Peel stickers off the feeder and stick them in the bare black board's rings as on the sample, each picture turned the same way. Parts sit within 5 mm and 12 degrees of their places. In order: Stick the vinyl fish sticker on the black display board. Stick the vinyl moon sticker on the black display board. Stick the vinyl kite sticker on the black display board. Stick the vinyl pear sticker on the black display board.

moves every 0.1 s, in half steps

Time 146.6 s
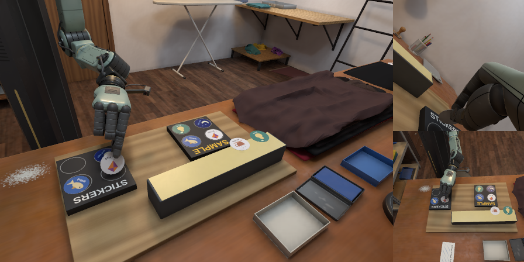C535 R459592358500578437530440426000t519549648i522563650m508554576r486552567e390566482

Rt502505499i501494498m500499500
Rm500499501r500500501
R500502500i501494498r500499501
R500512500502500503500m500500501
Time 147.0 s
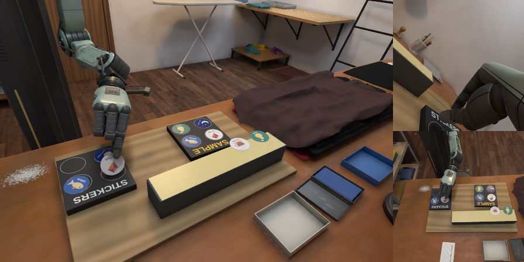C535 R459592358499578437530440426000t519549649i522564650m508553577r486552568e390566482

R500522500508502507500
R498518501517502512500
R498508501524500517500
R500504500526500517500t501507498i501492498
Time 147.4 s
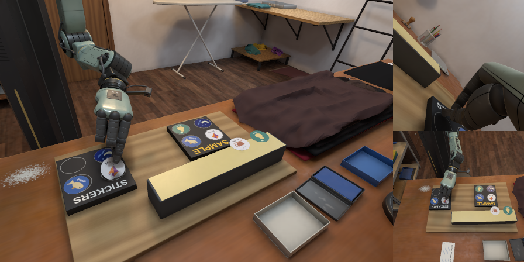C535 R458596359492584447534452419000t520549649i522564650m508553577r486551568e393567479

R500506500529500518500t502508497i502491497r500501500
R500508500529500518500t501507497i501492497m500500499
R500508500529500518500t502508497i502491497r500501499
R502510499529500518500t502510497i502490497
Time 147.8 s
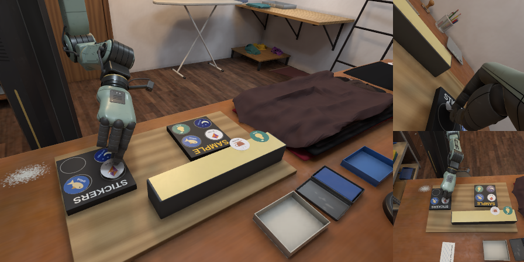C535 R457598360480592466539476411000t520548648i522563650m508554576r486552568e400568470

R503512498528500516500t502511496i502489496
R503514498525500516500t502513496i502488495
R503516498521500514500t502514495i502487495
R502512499512502509500t502511496i501489496
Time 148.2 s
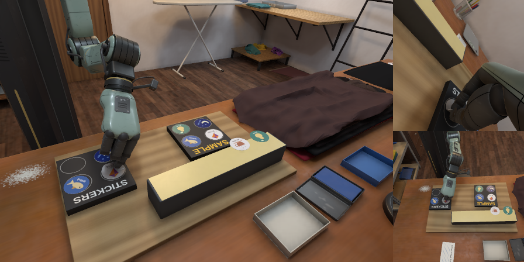C535 R458602360469594484541498409000t520549648i524563650m508553576r486552567e407567461

R500508500t501506498i500493498m500501499
R498506501t501505498i500495498m500501500
R497506500t501504499i500496499m500500501
Rt500502500i500499500m500499501
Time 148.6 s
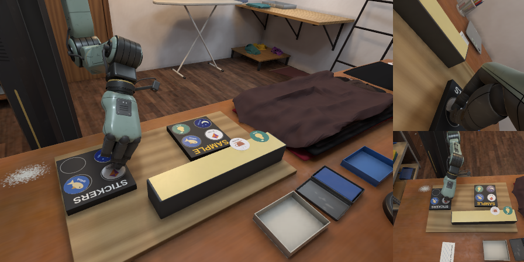C535 R458602360467593485541500409000t520548648i523563650m508554576r486552567e408567460

Rt500501500i500501500m500499500
Rt500500499
Rt500500499i500503500
Rt501500499i500504500
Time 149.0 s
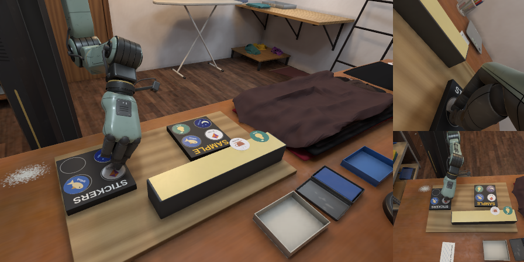C535 R458603360467593485541500409000t519545649i523561650m508553576r486552567e408567460

R498504501t500499500i499510502
Rt501495500i499512499m500500504r500498503
Rt500490500i497521500m500500507r500497507
Rt500487499i497526497m500498509r500497508
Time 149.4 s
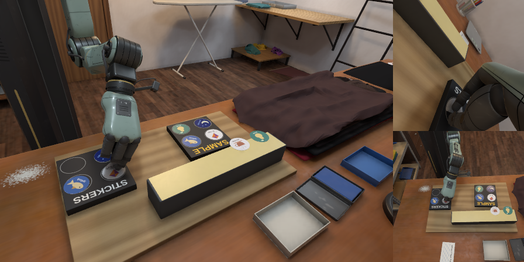C535 R457603360467593485541500409001t520540649i522567649m508553580r487550571e408567460

Rt500488499i496526498m500497505r500499507
Rt500489500i497519499m500499504r500500505
Rt500503500i499500501m500501504
Rt501511499i501486501m500502501r500500499
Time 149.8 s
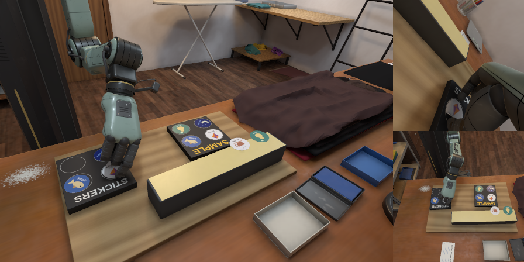C535 R457603360467593485541500409020t519533647i519592648m508551587r487549578e408567460

Rt502517497i503479499m500500497r500500496
hold
Rt501506499i501493499m500500496r500500497
R498500504t500505499i501496500m500500496r500500497
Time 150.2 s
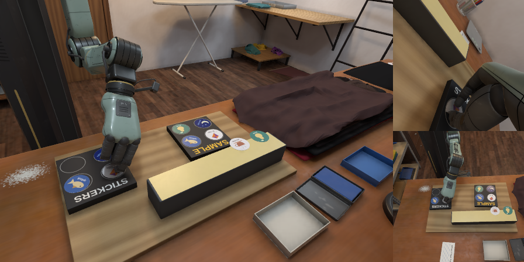C535 R457603360467593485540500409000t521546646i521575648m508551584r487549574e408567460

R497500505i501496500m500500496r500501497
R497502505t499504499m500500496r500501497
R495502507t499503500i500498500r500501497
R495502509t499500501i499501501m500501497r500501497
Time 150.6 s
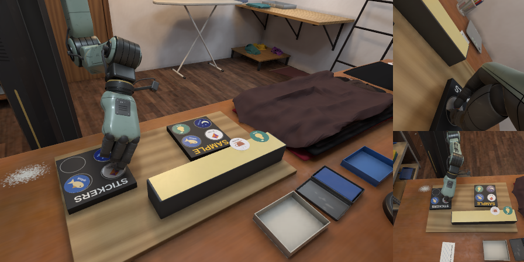C535 R457603361468593485541499409000t521549646i522573648m508552579r486550570e407567461

R495502509t499497502i499502501m500502498r500501498
R495502507m500501500r500501500
R495504504m500500503r500500502
Rt500498501i500501501m500500504r500499504
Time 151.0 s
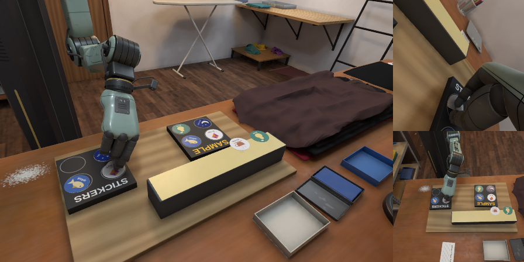C535 R456603363468593485541499409000t520546648i521575649m508553578r486551569e406568462

Rm500500505r500498504
Ri500502500m500500505r500499504
Ri499501500r500499503
R498502501m500500503r500500503
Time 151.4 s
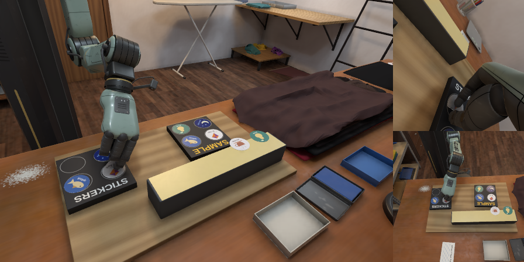C535 R456603363468593485541499409000t520545648i521575649m508553584r487549575e406568463

R498490501i500501501m500500503
R498480501503500500500t499499500r500500502
R496482511505500503500t499492500i500499500m499500503r500499504
R493494521508500507500t499489500i499501500m499500503
